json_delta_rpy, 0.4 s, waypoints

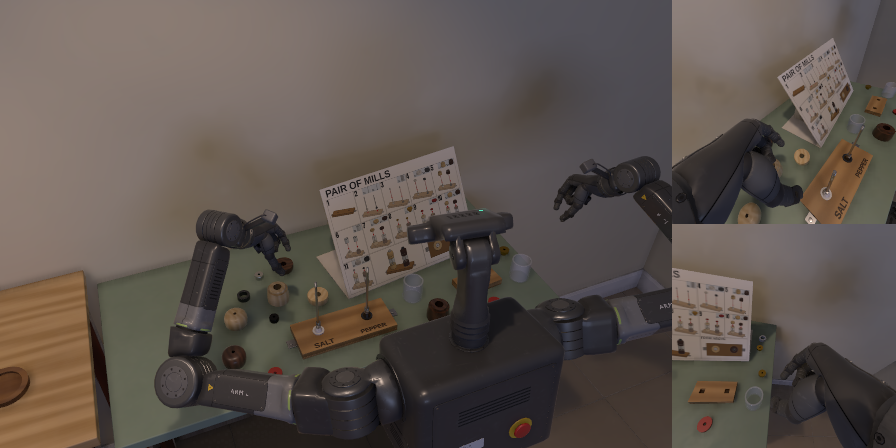R 370 -471 242, 12 37 -92, 95 -30 0, 16, tips 15 25 124, 15 69 125, 6 44 74, -10 40 66, -21 39 59. L 477 211 232, -20 -39 -90, -89 46 0, 43, tips 15 -7 125, 15 -87 125, 6 -44 74, -10 -40 66, -21 -39 59. Base. Camera -531 452 1164, 73 -27 -63, -36 -93 -2

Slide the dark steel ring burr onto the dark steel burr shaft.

{"right": {"position": {"x": 0.0, "y": 0.0, "z": 0.1}, "thumb": {"thumb_x": -0.1, "thumb_y": 0.1, "thumb_z": 0.0}, "index": {"index_x": -0.2, "index_y": -0.4, "index_z": -0.1}, "middle": {"middle_x": -0.1, "middle_y": 0.2, "middle_z": 0.3}, "ring": {"ring_x": -0.1, "ring_y": -0.1, "ring_z": -0.1}, "little": {"little_x": -0.1, "little_y": 0.1, "little_z": -0.7}}, "left": {"position": {"x": 56.6, "y": 45.4, "z": -74.1}, "rotation": {"roll": -0.8, "pitch": 0.5, "yaw": 16.5}, "grip": 0.35, "thumb": {"thumb_x": 0.0, "thumb_y": -7.8, "thumb_z": 0.3}, "index": {"index_x": 0.0, "index_y": 9.8, "index_z": 0.2}, "middle": {"middle_x": 0.2, "middle_y": 0.0, "middle_z": -2.5}, "ring": {"ring_x": 0.0, "ring_y": -1.0, "ring_z": -2.0}, "little": {"little_x": 0.0, "little_y": 0.0, "little_z": -1.0}}, "base": {"forward": 0.0, "left": -0.1, "turn_left": 0.0}}
